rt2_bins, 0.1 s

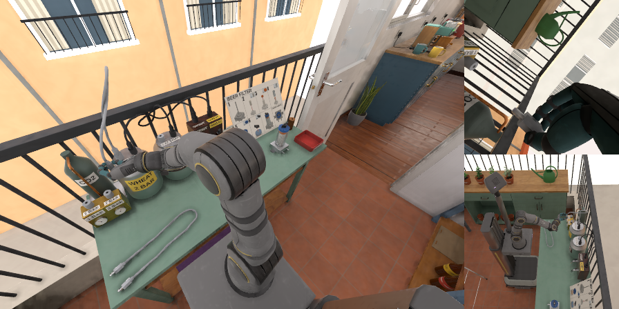R 522 206 1064, 92 36 -17, -35 93 7, 11, tips 13 26 104, 18 50 105, 3 49 105. Base. Camera 3 110 1490, 54 -42 -73, -61 -79 0

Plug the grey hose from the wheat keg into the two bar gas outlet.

0 138 141 111 128 122 128 255 128 128 128 128 128 128 128 128 128 128 128 128
